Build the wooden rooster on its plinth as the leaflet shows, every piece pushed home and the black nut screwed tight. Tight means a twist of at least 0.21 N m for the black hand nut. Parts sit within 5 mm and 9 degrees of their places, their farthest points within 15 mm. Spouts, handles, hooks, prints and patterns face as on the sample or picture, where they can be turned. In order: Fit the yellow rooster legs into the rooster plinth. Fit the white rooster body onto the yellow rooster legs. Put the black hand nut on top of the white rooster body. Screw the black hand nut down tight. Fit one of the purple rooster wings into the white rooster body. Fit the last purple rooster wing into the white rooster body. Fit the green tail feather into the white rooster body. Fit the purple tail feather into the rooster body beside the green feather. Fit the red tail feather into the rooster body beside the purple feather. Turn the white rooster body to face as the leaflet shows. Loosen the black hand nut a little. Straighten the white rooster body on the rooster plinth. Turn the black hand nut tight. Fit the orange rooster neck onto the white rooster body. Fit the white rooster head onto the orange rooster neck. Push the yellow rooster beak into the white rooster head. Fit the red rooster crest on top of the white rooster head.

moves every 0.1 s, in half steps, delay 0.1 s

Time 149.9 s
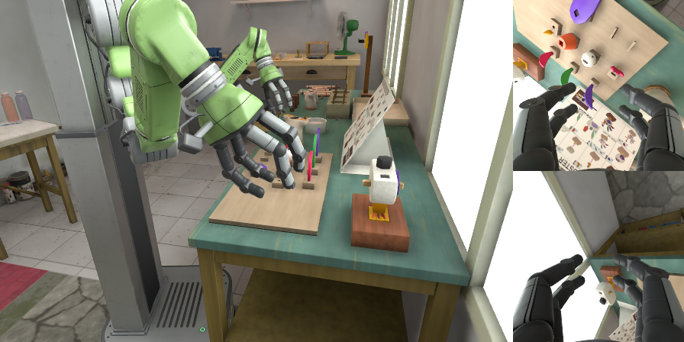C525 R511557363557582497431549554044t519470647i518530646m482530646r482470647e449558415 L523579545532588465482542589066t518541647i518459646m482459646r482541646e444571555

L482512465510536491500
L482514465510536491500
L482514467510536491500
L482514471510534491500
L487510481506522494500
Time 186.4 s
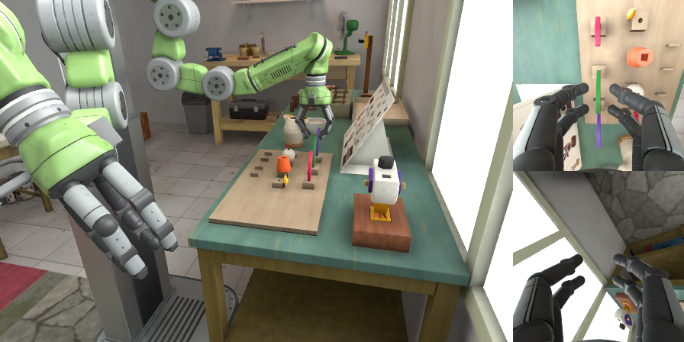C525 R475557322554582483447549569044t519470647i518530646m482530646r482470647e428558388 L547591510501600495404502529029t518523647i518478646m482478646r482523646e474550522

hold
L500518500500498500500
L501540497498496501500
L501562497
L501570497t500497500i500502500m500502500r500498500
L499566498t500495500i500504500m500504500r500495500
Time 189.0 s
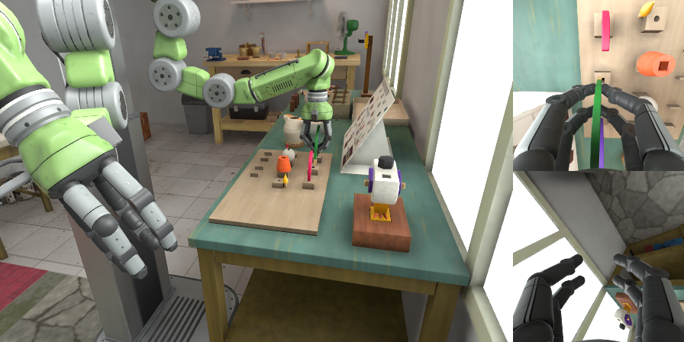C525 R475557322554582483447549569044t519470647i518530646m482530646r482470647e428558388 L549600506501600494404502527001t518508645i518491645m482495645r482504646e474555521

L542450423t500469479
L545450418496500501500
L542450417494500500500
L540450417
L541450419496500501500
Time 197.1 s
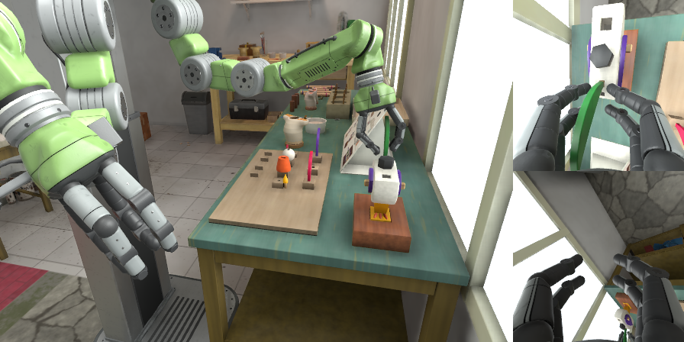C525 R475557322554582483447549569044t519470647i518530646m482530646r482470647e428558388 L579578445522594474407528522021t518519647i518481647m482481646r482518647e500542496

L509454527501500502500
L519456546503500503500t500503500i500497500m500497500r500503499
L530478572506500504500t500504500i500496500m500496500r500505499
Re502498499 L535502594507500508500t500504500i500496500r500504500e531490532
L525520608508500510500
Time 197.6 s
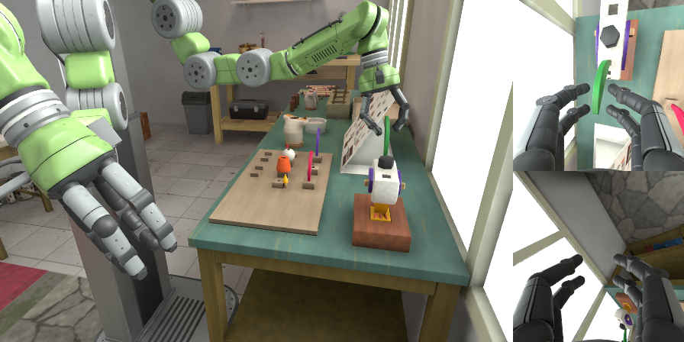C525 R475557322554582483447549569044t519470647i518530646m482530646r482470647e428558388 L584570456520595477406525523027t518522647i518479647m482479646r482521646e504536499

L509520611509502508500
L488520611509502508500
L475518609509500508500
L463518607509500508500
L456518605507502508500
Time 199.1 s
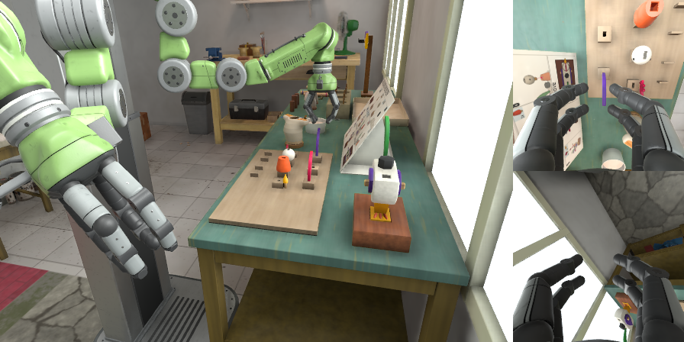C525 R475557322554582483448549569044t519470647i518530646m482530646r482470647e428557389 L555586534501600494404503528030t518523647i518477647m482477646r482523647e482545528

L495528504
hold
hold
hold
L498512501
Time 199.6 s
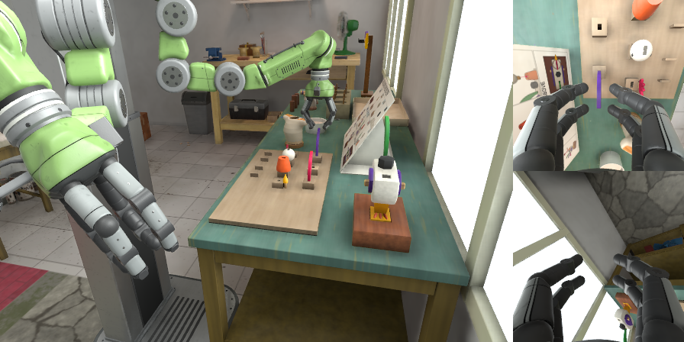C525 R475557322554582483447549569044t519470647i518530646m482530646r482470647e428557389 L554590534500600495404501528030t518523647i518477647m482477646r482523647e480548529

L500528500502498499500
L499544498
L499552498501498497500
L497558499501500497500
L497556499t500497500i500503500m500502500r500497500
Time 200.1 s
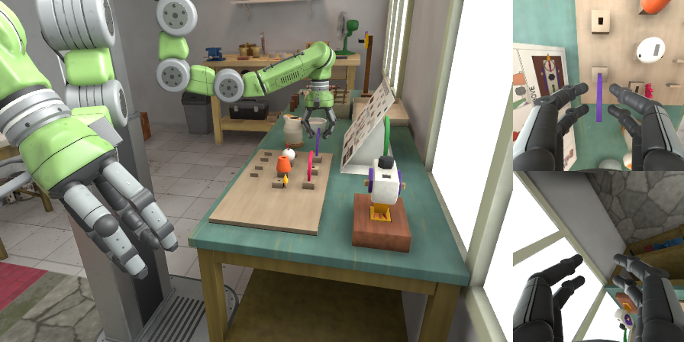C525 R475557322554582483447549569044t519470647i518530646m482530646r482470647e428557389 L554600534501600496404502527030t518523647i518477647m482477646r482523647e479553528

L497546499t500495500i500505500m500504500r500495500
L500532500t500495500m500504500r500495500
L498518501t500495500i500505500m500504500r500495500
Lt500495500i500505500m500504500r500494500
L498500501t500495500i500505500m500504500r500494500
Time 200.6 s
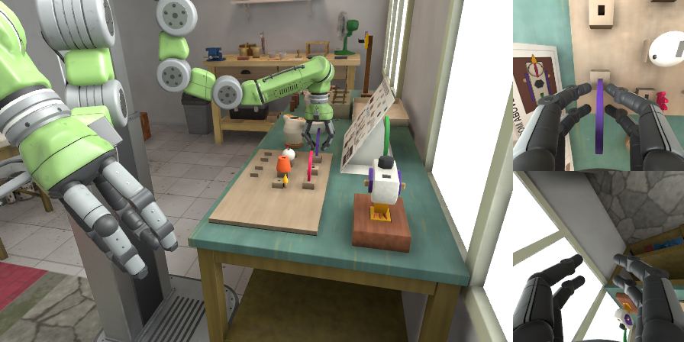C525 R475557322554582483447549569044t519470647i518530646m482530646r482470647e428557389 L554609533501600496404502527018t518517647i518482647m482482646r482517647e478559528

Lt500495500i500505500m500504500r500494500
Lt500495500i500505500m500504500r500494500
Lt500495500i500505500m500504500r500494500
Lt500495500i500505500m500504500r500494500
Lt500500499i500501500m500504501r500494500
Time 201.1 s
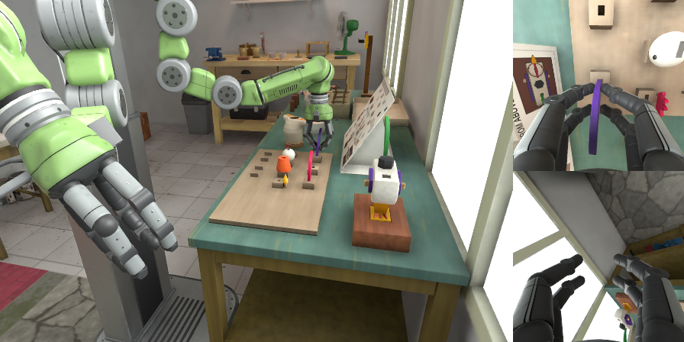C525 R475557322554582483447549569044t519470647i518530646m482530646r482470647e428557389 L554609533501600496404502527006t518510647i518488647m482487646r482509647e478559528

Lt500501499m500505500
Li500500499m500505500
Lm500506499
Lt500486494i500520490m500519490r500480489
L499496503t500474486i500537477m500535476r500464474
L499480503t500466477i500546463m500544462r500454459
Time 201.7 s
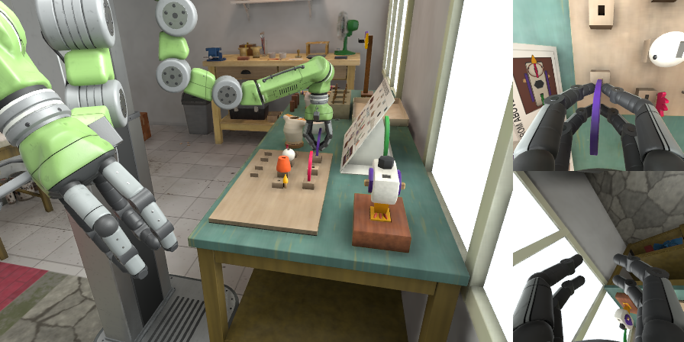C525 R475557322554582483447549569044t519470647i518530646m482530646r482470647e428557389 L554609533501600496404502527004t518510646i518490646m482493647r482505647e478559528

L499462498i500545464e508490499
L507448483496500501500m500542464
L515444463490500503500r500456461
L526450439485500505500t500469479
L533458420479500507500
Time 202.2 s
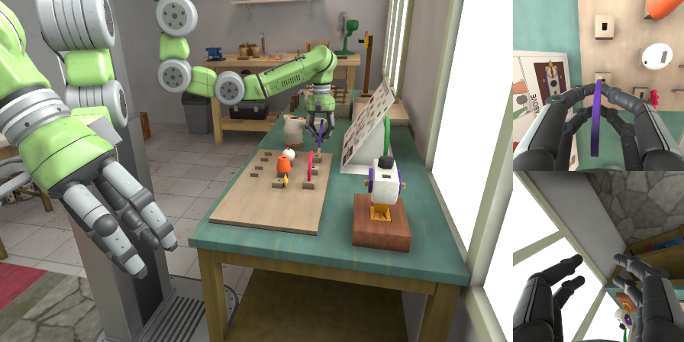C525 R475557322554582483447549569044t519470647i518530646m482530646r482470647e428557389 L556600530500600493404502527001t518508645i518491646m482494645r482503646e481554528

L539462407475500508500
L540462405475498506500
L540462403475498506500
L540464403475500506500
L540464405475500506500
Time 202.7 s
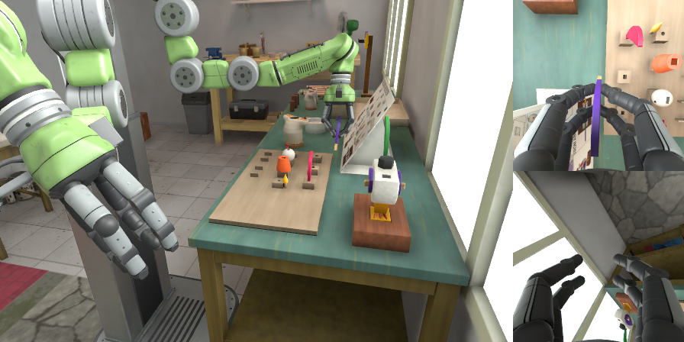C525 R475557322554582483447549569044t519470647i518530646m482530646r482470647e428557389 L566590505494596474403501526001t518508645i518491646m482494645r482503646e494542524

L539464407475500506500e554472478
L538466410477500506500
L535470413478498505500
L534472417478498505500
L531476420478500503500
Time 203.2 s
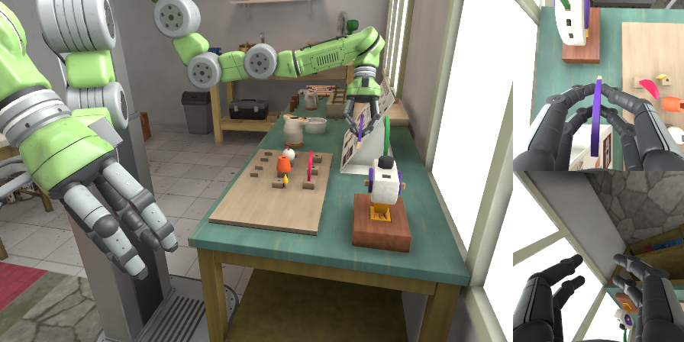C525 R475557322554582483447549569044t519470647i518530646m482530646r482470647e428557389 L576581480488589455403500526001t518508645i518491646m482494645r482503646e507534518

L528480426480500502500
L524486431482498504500
L517496444488498502500
L509506457492498501500
L503506478
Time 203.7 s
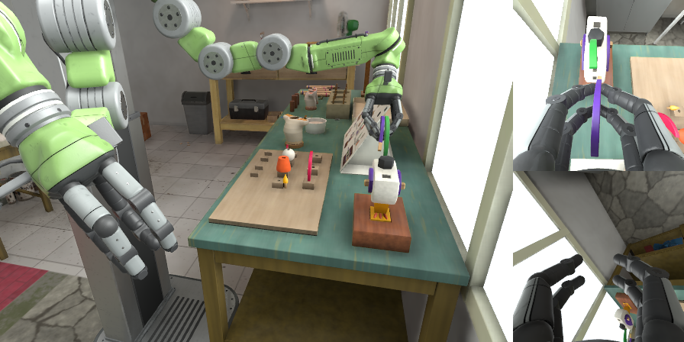C525 R475557322554582483447549569044t519470647i518530646m482530646r482470647e428557389 L582576462484581443403500526001t518508645i518491646m482494645r482503646e517527511

L500500494497500499500
hold
hold
L497506499499500496500
L496512493498500492500
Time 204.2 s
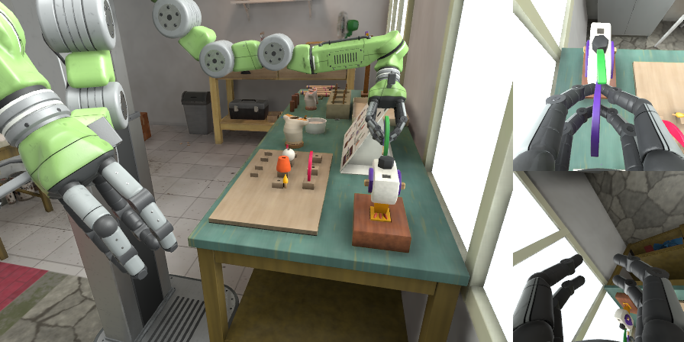C525 R475557322554582483447549569044t519470647i518530646m482530646r482470647e428557389 L583577457484579441403500526001t518508645i518491646m482494645r482503646e517527510

L495516491
L495514491
L496512493
L496510495
L494510496
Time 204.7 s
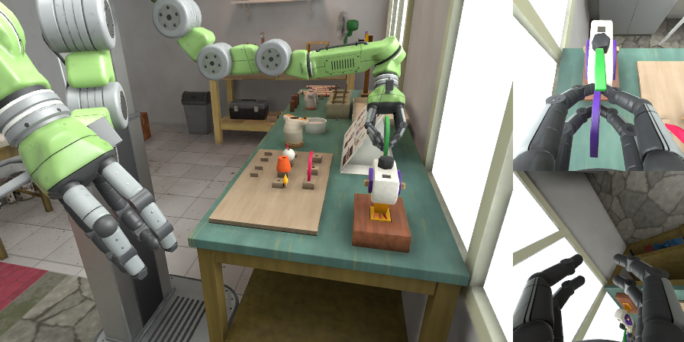C525 R475557322554582483447549569044t519470647i518530646m482530646r482470647e428557389 L583580455487579440403504526001t518508645i518491646m482494645r482503646e516531509

L494508496502500499500
hold
hold
L495506497502498499500
L496502499501496497500
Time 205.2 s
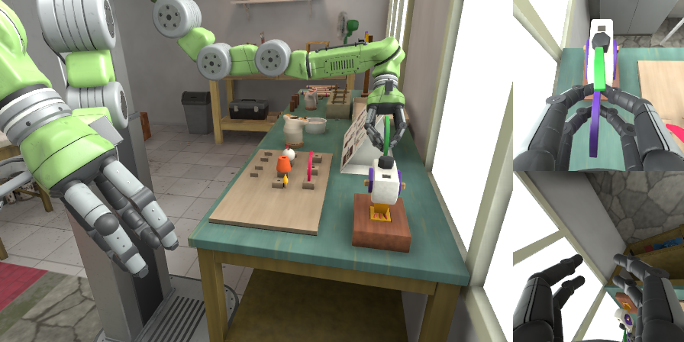C525 R475557322554582483447549569044t519470647i518530646m482530646r482470647e428557389 L583581455488579440403504526001t518508645i518491645m482494645r482503646e515531509

L496500501501496496500
L494500502
L496504499503498497500
L494508496
L494514494
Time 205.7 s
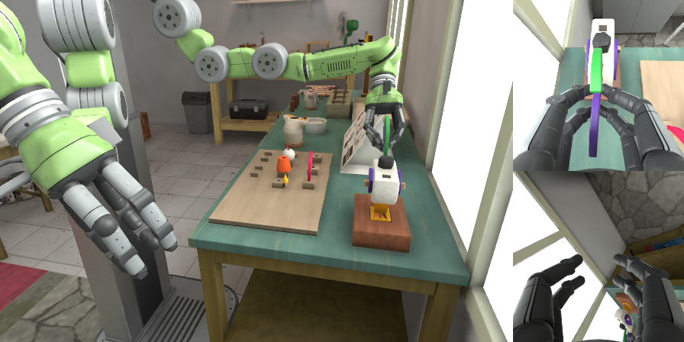C525 R475557322554582483447549569044t519470647i518530646m482530646r482470647e428557389 L583581455491580440403507523001t518508645i518491645m482494645r482503646e513534509

L494518489
L494518489
hold
hold
hold
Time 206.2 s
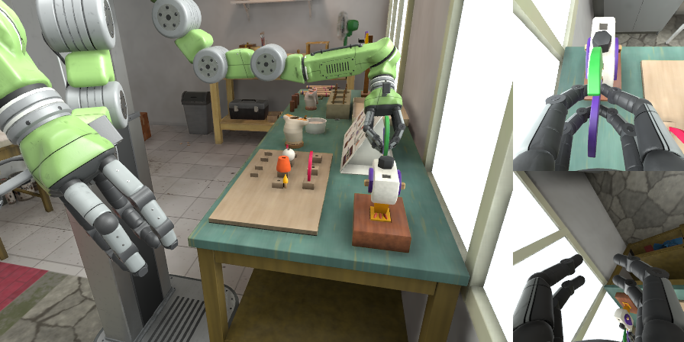C525 R475557323554582483447549569044t519470647i518530646m482530646r482470647e428557389 L583582454492580440403507523001t518507645i518491645m482494645r482503646e513534509

hold
L493512492503498497500
L492516490503496497500
L491520486503496497500
L493522484
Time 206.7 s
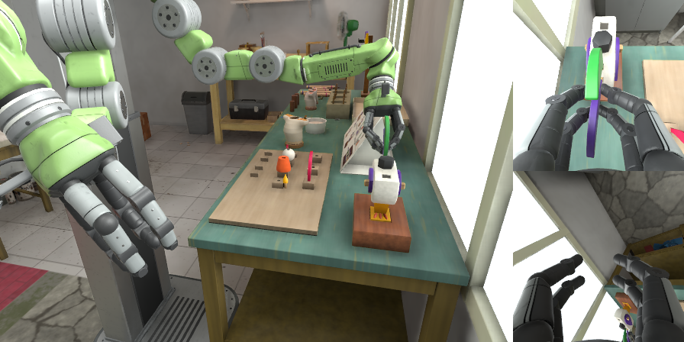C525 R475557322554582483447549569044t519470647i518530646m482530646r482470647e428557389 L582582454494580441403509522001t518507645i518491645m482494645r482503646e511536509

L493526484
L495524485
L494520487
L493520492504500501500
hold
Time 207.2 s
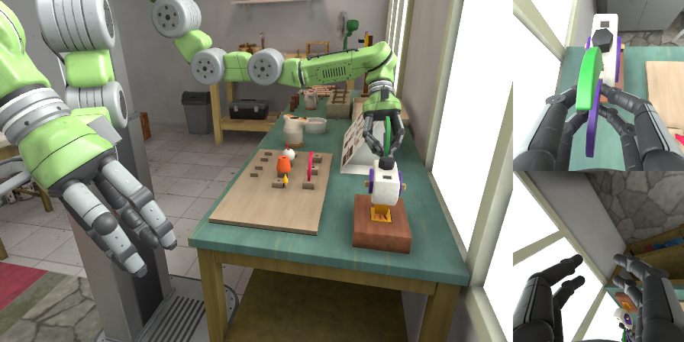C525 R475557322554582483448549569044t519470647i518530646m482530646r482470647e428557389 L582584452495580440403510521001t519507645i518490645m482494645r482503646e510537508

hold
L497508497502500499500t500476486i500537476m500534476r500464473
L498500501500500500500t500491496i500514494m500513494r500486493
L498498501t500501500i500500501m500500501r500501500
Li500499500m500499500
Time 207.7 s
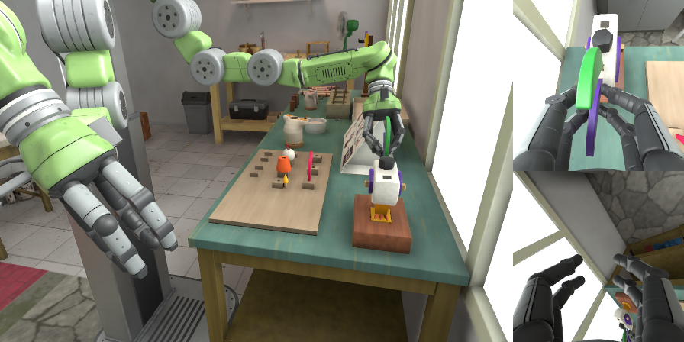C525 R475557322554582483447549569044t519470647i518530646m482530646r482470647e428557389 L582584452496580440403510521002t519508645i518490646m482493646r482504646e510538508

Lt500501500i500499500m500499500r500501500
Lt500501499i500499499m500498499r500501499
Lt500506500i500495499m500494499r500506499
Lt500511501i500492500m500491500r500513500
Lt500509501i500492500
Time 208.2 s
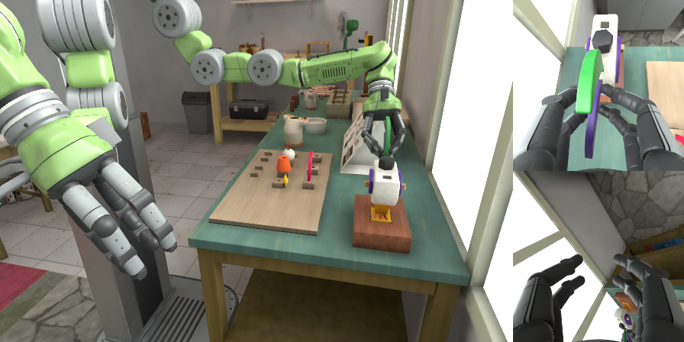C525 R475557322554582483447549570044t519470647i518530646m482530646r482470647e428557389 L582584451496580441403510521011t519513645i518486646m482489645r482508646e510538508

L499496504t500504501i500496501m500494501
L502486512
L503474522
L505458528i500501500
L506442530m500499500e506478511
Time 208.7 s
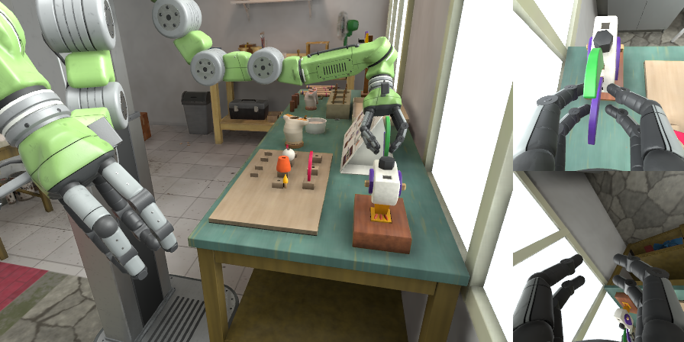C525 R475557322554582483447549569044t519470647i518530646m482530646r482470647e428557389 L583581454496581441403510521023t519519646i518480647m482482646r482519647e510536509

L504428524e509472508
L501420516t500503500i500497500m500496500r500503500
L499412509t500504500m500496500r500504500
L497416505500500500500i500497500
L499430503i500498500
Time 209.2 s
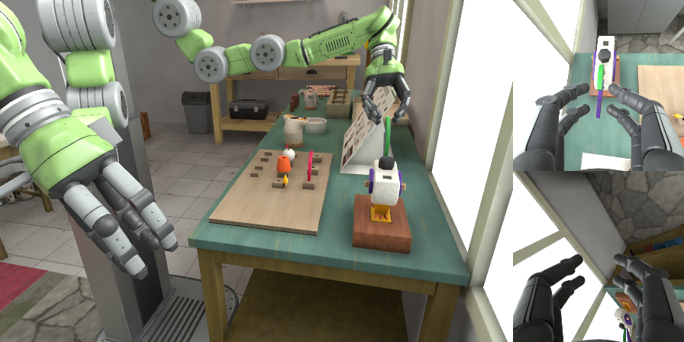C525 R475557322554582483447549569044t519470647i518530646m482530646r482470647e428557389 L584561458496580441403511521028t519522646i518478647m482478646r482522647e512528511

L499452503
L499476503
hold
hold
L496498501
hold
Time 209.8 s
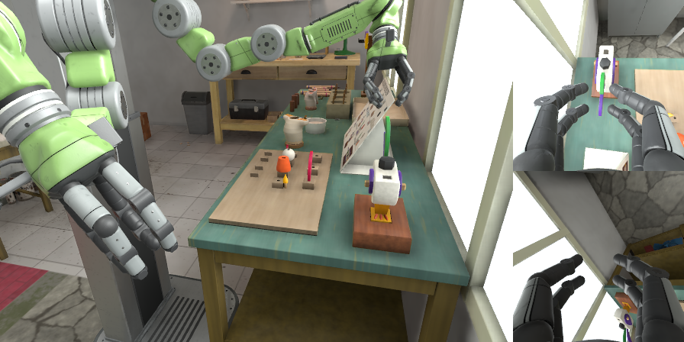C525 R475557322554582483447549569044t519470647i518530646m482530646r482470647e428557389 L584553458496581441403511521030t519523646i518477647m482477646r482523647e513521511

B496502500
B486507500
B472514500
L491494511 B459520500
B451524500
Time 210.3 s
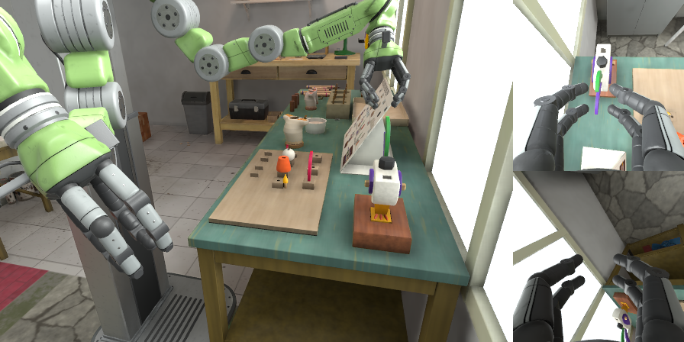C525 R472559325554583483447548570044t519470647i518530646m482530646r482470647e424557393 L580554461496581441403510521030t519523646i518477647m482477646r482523647e508521515

B448526500
B451525501
B460520501
B473513500
B488506500
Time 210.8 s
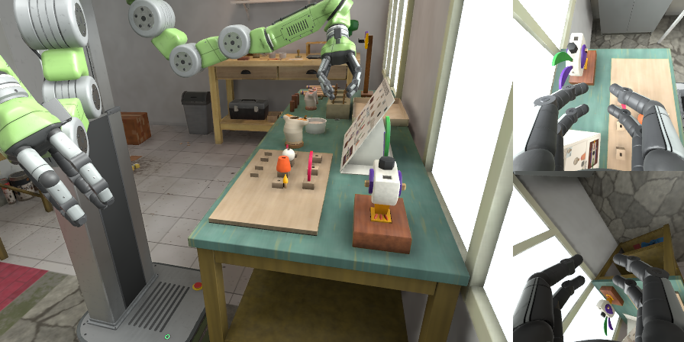C525 R449556346555582482448550569044t519470647i518530646m482530646r482470647e404557411 L557551483497580440403511521030t519523646i518477647m482477646r482523647e488521534

hold
hold
hold
hold
hold
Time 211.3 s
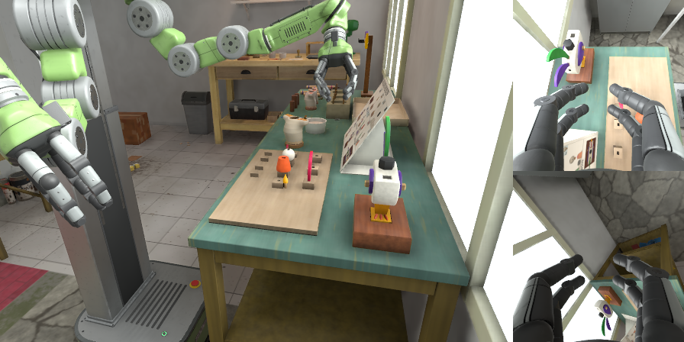C525 R449558346554583483447549570044t519470647i518530646m482530646r482470647e401557413 L557553483496581441403510521030t519523646i518477647m482477646r482523647e486521536

hold
hold
hold
hold
hold
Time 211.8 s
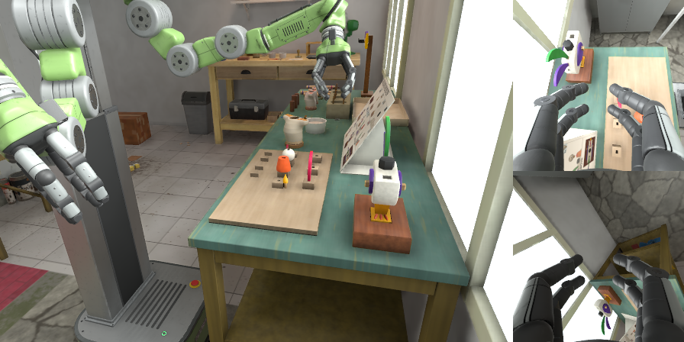C525 R448557347554582483447549569044t519470647i518530646m482530646r482470647e401557414 L556552484496580441403511521030t519523646i518477647m482477646r482523647e485521536

L492502501506500498500
L487510500514500498500
L484518495524500496500
L482524491530500495500
L479530486534500493500
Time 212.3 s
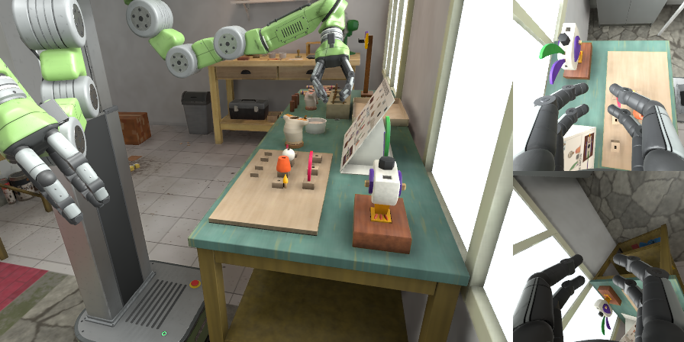C525 R448557347554582483447549569044t519470647i518530646m482530646r482470647e401557414 L555555483497586449403510522030t519523646i518477647m482477646r482523647e484521533

L477534487538500494500
L475532489538498494500
L475530489537500492500
L475532489537500492500
L475534489538500494500
